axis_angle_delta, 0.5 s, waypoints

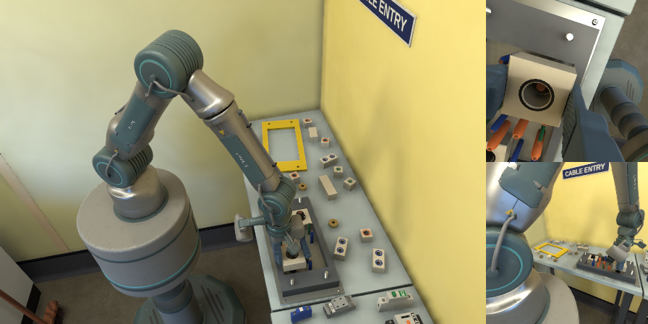R 316 -365 74, -1 0 -100, -95 32 0, 61. Base. Camera 40 -889 973, 27 69 -67, 89 -45 -11

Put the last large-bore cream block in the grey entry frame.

position: -0.1 0.0 -0.9; rotation: -0.55 -0.84 0.03 0.4; gripper: 7.6
base: 0.0 0.0 0.0
